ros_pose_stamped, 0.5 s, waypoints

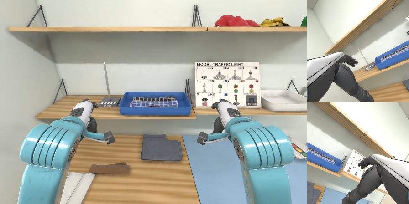R 501 -203 1318, 63 0 -78, 74 -29 60, 96, tips 15 -12 123, 21 105 124, 4 107 125. L 501 193 1319, 63 0 -78, -74 -30 -60, 96, tips 15 12 123, 22 -106 124, 4 -107 125. Base. Head 0 26. Camera 111 0 1580, 90 0 -43, 0 -100 0
right_pose: {position: {x: 0.5008, y: -0.2032, z: 1.3183}, orientation: {x: 0.758, y: 0.559, z: 0.269, w: 0.200}}
right_gripper: {position: 0.0960}
right_thumb: {thumb_x: 0.0150, thumb_y: -0.0119, thumb_z: 0.1228}
right_index: {index_x: 0.0211, index_y: 0.1053, index_z: 0.1239}
right_middle: {middle_x: 0.0041, middle_y: 0.1066, middle_z: 0.1250}
left_pose: {position: {x: 0.5011, y: 0.1927, z: 1.3188}, orientation: {x: -0.759, y: 0.559, z: -0.270, w: 0.198}}
left_gripper: {position: 0.0960}
left_thumb: {thumb_x: 0.0147, thumb_y: 0.0121, thumb_z: 0.1226}
left_index: {index_x: 0.0217, index_y: -0.1060, index_z: 0.1240}
left_middle: {middle_x: 0.0036, middle_y: -0.1066, middle_z: 0.1249}
base: {forward: 0.0000, left: 0.0000, turn_left: 0.000}
head: {pan: 0.001, tilt: 0.449}

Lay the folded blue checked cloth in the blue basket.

right_pose: {position: {x: 0.5039, y: -0.2032, z: 1.3170}, orientation: {x: 0.758, y: 0.560, z: 0.268, w: 0.199}}
right_thumb: {thumb_x: 0.0150, thumb_y: -0.0120, thumb_z: 0.1227}
right_index: {index_x: 0.0211, index_y: 0.1055, index_z: 0.1239}
right_middle: {middle_x: 0.0042, middle_y: 0.1060, middle_z: 0.1247}
left_pose: {position: {x: 0.5041, y: 0.1927, z: 1.3175}, orientation: {x: -0.759, y: 0.559, z: -0.268, w: 0.197}}
left_thumb: {thumb_x: 0.0147, thumb_y: 0.0124, thumb_z: 0.1225}
left_index: {index_x: 0.0216, index_y: -0.1062, index_z: 0.1239}
left_middle: {middle_x: 0.0036, middle_y: -0.1068, middle_z: 0.1249}
base: {forward: 0.0021, left: 0.0000, turn_left: 0.000}
